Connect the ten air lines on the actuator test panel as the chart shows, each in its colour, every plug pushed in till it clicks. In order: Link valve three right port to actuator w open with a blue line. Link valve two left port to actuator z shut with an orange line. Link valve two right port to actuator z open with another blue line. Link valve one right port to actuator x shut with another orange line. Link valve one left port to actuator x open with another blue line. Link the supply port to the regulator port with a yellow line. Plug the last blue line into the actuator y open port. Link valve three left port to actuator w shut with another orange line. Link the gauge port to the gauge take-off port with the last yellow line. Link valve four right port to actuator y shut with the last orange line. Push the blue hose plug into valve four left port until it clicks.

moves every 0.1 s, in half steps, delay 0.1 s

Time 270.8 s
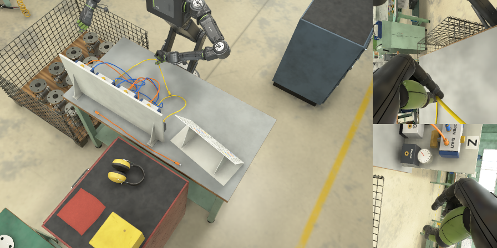C561 R345871625427567484521499402017t515524624i515569626m507544574r490540566l479539559e368834731 L468914592443582494511501401000t504456624i519460622m506454563r490457556l478458551e564843564

L485560483498510500500e463528490
L484552491498506500500
L490536495500504500500
L494520498
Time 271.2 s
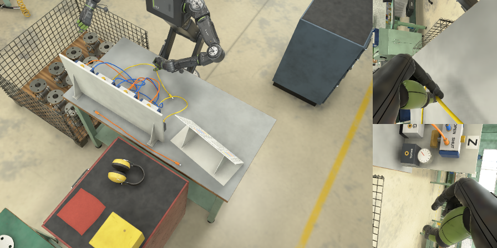C561 R345871625428567484521499402017t515524624i515569626m507544574r490540566l479539559e368834731 L465926589443582498505500400000t504456624i519460622m506454563r490457556l478458551e557850562

hold
L502500500
hold
hold
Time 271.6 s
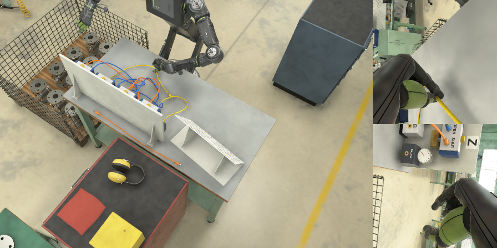C561 R345871625427567484521499402017t515524624i515569626m507544574r490540566l479539559e368834732 L464928588443582498504501400000t504456624i519460622m506454563r490457556l478458551e555852562

hold
L502502500
L502506500
L500508500
L500508500
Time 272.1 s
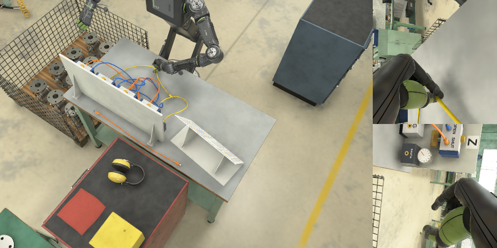C561 R345871625428567484521499402017t515524624i515569626m507544574r490540566l479539559e368834732 L464929588443582498504501400000t504456624i519460622m506454563r490457556l478458551e555853562

L502506502t511493499i499497501m500500502r500501502l500501501
Lt509508501i497482504m500502506r500501503l501501503
Lt510518501i497476504m500502509r500502508l501502507
Lt508519501i496470504m500501505r500501505l500501504
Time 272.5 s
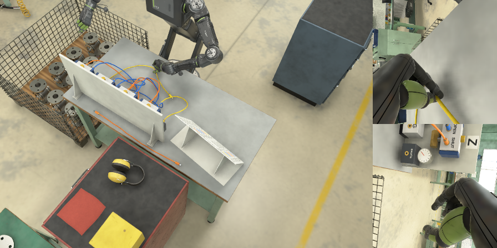C561 R345871625428567484521499402017t515524624i515569626m507544574r490540566l479539559e368834732 L464930589443582498504501400000t504456623i519459621m506455565r490458558l478459552e555853562

Lt513523501i496468503m500500506l500501502
Lt505509500i499488500m500500502r500500502l500500502
Lt502503500i500499500m500500502
Lt499498500m500500501r500500502
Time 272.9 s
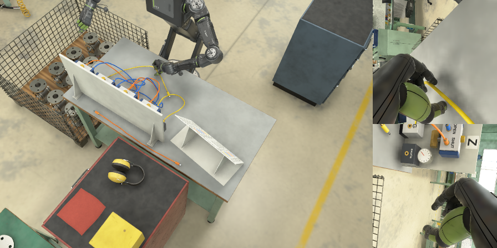C561 R345871625428567484521499402017t515524624i515569626m507544574r490540566l479539559e368834732 L464930589443582498504501400021t516477624i515427625m506456573r490459563l478460557e555853562

L502498500t499498500r500500502
Li500502500l501501501
hold
hold
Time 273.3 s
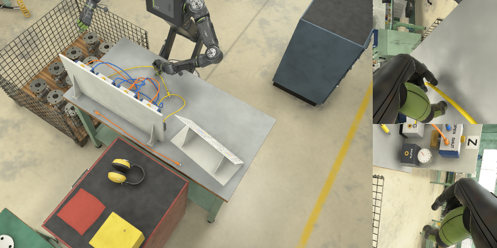C561 R345871625428567484521499402017t515524624i515569626m507544574r490540566l479539559e368834732 L464930588443582498504501400018t515476624i515430625m506457574r490460566l478460559e555853562

hold
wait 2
L500498500
hold
hold
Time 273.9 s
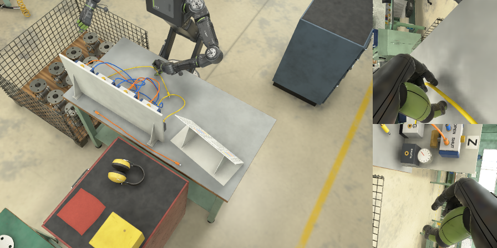C561 R345871625428567484521499402017t515524624i515569626m507544574r490540566l479539559e368834732 L464930588443582498504501400017t515476624i515430625m506457574r490460566l479461559e555853562

hold
L506492502
L512484503
L520474501498498502500
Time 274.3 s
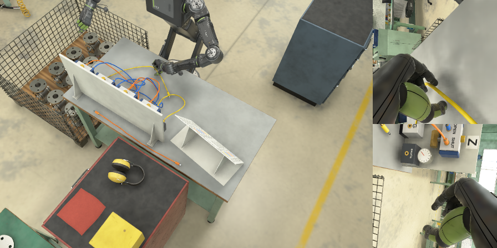C561 R345871625428567484521499402017t515524624i515569626m507544574r490540566l479539559e368834732 L465929589443582498504501400017t515476624i515430625m506457574r490460566l479461559e555853562

L524466501498494502500
L524464499498484500500e538470508
L520468497498472502500e537468510
L516476495498466502500e539472512
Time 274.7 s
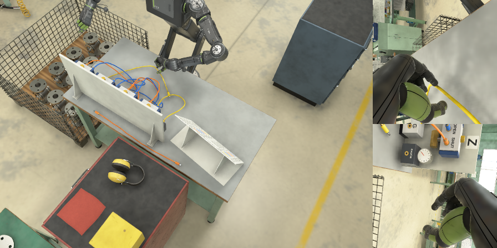C561 R345871625427567484521499402017t515524624i515569626m507544574r490540566l479539559e368834732 L469923588443582492513499401017t515476624i515430625m506457574r490460566l479461559e562849564

L515480489496462502500e535476514
L515484483496462502500e533476514
L515488483496462502500e531480514
L515492483496462504500
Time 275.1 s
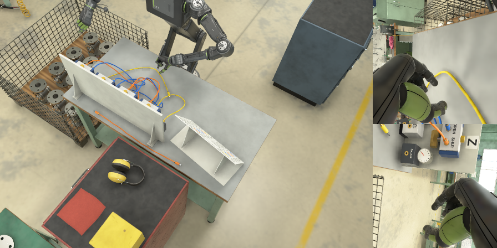C561 R345871625427567484521499402017t515524624i515569626m507544574r490540566l479539559e368834731 L472919584447581474540496408017t515476624i515430625m506456574r490460566l479461559e569843566

L513492485496464504500e529506520
L515492485496464502500e538524528
L517494481496462502500e542534534
L517496479496460502500
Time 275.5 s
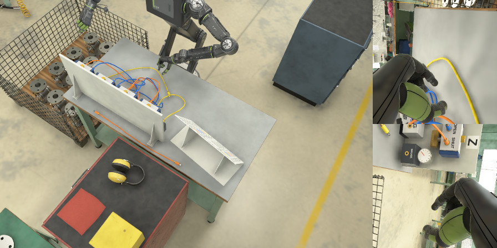C561 R345871625428567484521499402017t515524624i515569626m507544574r490540566l479539559e368834731 L475918580455579458563494423017t515476624i515430625m506456574r490460566l479461559e576844571

L515496479496460502500
L515494477494460504500
L515494477494460504500
L515496479494460502500
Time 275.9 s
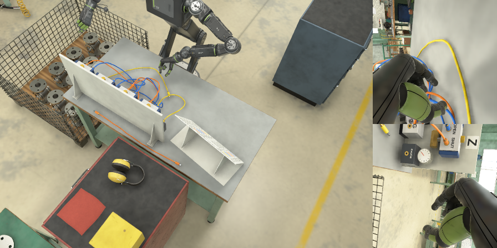C561 R345871625428567484521499402017t515524624i515569626m507544574r490540566l479539559e368834731 L479917575469576444583493445017t515476624i515430625m506456574r490460566l479461559e582850577

L517496479496460502500
L517496481496460504500
L517496481494462504500
L515496481494462504500
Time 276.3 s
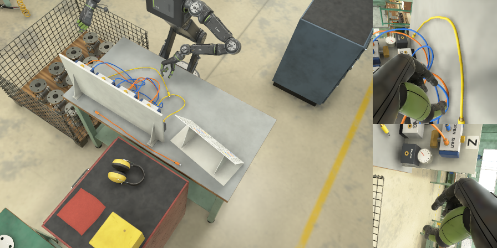C561 R345871625427567484521499402017t515524624i515569626m507544574r490540566l479539559e368834731 L483916570485574434596493471017t515476624i515430625m506456574r490460566l479461559e583854579

L517498479496460502500
L517498479496460502500
L519498481494460502500
L519498481494462502500
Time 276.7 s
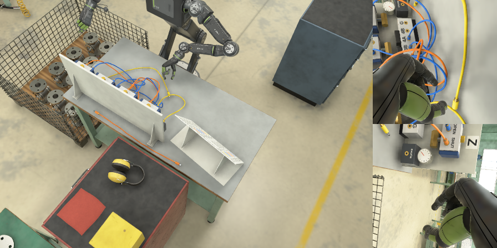C561 R345871625427567484521499402017t515524624i515569626m507544574r490540566l479539559e368834731 L488916565504571430600495501017t515476624i515430625m506456574r490460566l479461559e581859580

L519498481496462502500
L519498481496460502500e472528492
L519500481494460500500
L519500479494462500500
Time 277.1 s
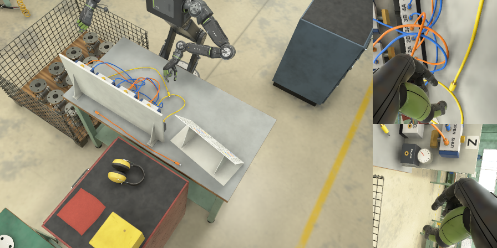C561 R345871625427567484521499402017t515524624i515569626m507544574r490540566l479539559e368834731 L492916561523570432596497529017t515476624i515430625m506456574r490460566l479461559e577866579

L521502481496462502500
L519506483496462502500
L517510483496466502500
L513508487496476500500
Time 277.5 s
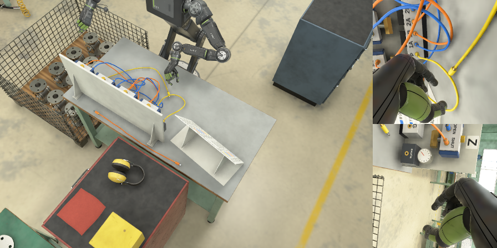C561 R345871625427567484521499402017t515524624i515569626m507544574r490540566l479539559e368834731 L497917557541568439584499555017t515476624i515430625m506456574r490460566l479461559e571872579

L511506491498484500500
hold
hold
hold
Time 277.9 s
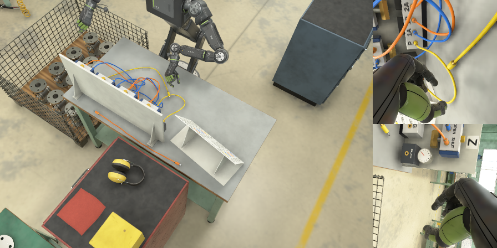C561 R345871625428567484521499402017t515524624i515569626m507544574r490540566l479539559e368834731 L499918555547567443578500563017t515476624i515430625m506456574r490460566l479461559e568876579

R506500498
R512506493
R529516484
R546526475500498500500
R562540467502492500500
